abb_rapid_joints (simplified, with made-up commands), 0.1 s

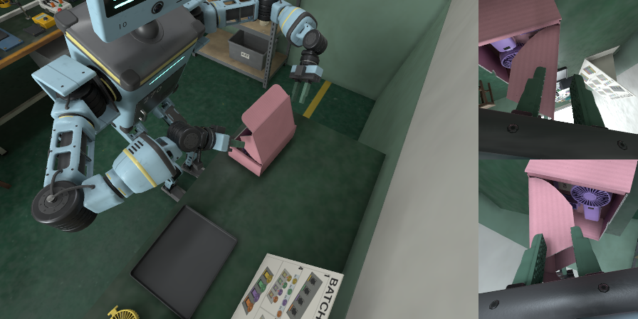R joints 120 49 -89 127 -110 44 -12, 487 -52 954, 39 66 -64, -88 5 -48, 30. L joints 119 64 -88 95 129 -57 84, 567 248 952, 19 -75 -64, 85 -20 49, 30. Torso joints 353. Base. Camera 723 -425 1596, -26 44 -86, 84 55 2
T_ROB_R: MoveAbsJ [120.3,49.0,-88.6,127.1,-109.9,44.4,-11.7], v10, fine, tool0;
T_ROB_R: g_MoveTo 30.2;
T_ROB_L: MoveAbsJ [119.5,63.5,-88.0,94.6,129.5,-57.2,84.0], v10, fine, tool0;
T_ROB_L: g_MoveTo 30.1;
Set_torso [352.9];
Set_base [0.0,0.0,0.0];

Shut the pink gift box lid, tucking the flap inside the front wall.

T_ROB_R: MoveAbsJ [127.2,43.6,-87.6,129.8,-105.9,57.7,-1.6], v300, fine, tool0;
T_ROB_L: MoveAbsJ [123.1,54.4,-88.4,85.3,127.0,-66.9,82.5], v400, fine, tool0;
Set_torso [354.8];
Set_base [0.1,0.0,0.0];
